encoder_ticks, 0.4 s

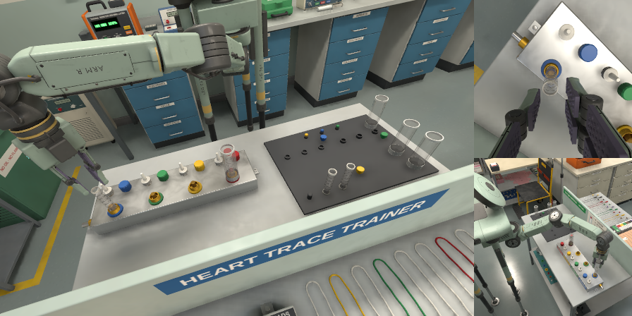R joints 16 116 96 59 65 98 63, 649 -460 173, 0 0 -100, -66 75 0, 28. Torso joints 604. Base. Camera 1040 -175 521, -69 11 -71, 26 96 -11
2230,3362,3140,2724,2788,3160,2763,28,604,0,0,2048

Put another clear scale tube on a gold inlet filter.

2091,3378,3058,2835,2789,3186,2753,32,605,0,0,2048
